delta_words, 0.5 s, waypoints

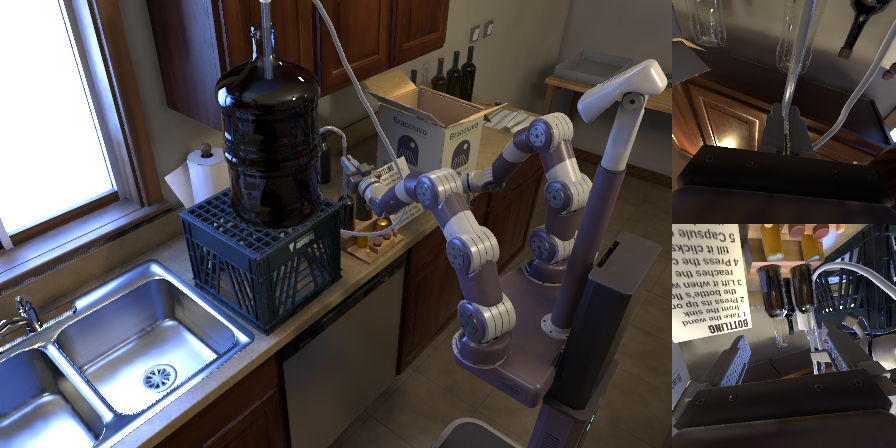R 267 886 1450, -90 33 27, -29 0 -96, 94. L 27 778 1448, -48 -17 86, -87 0 -49, 9. Base. Camera 2012, -1 57 82, 100 1 0

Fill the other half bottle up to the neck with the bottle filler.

R right 0 tipaway 0 L left 1 down 4 tipaway 0 close 9 B500500500
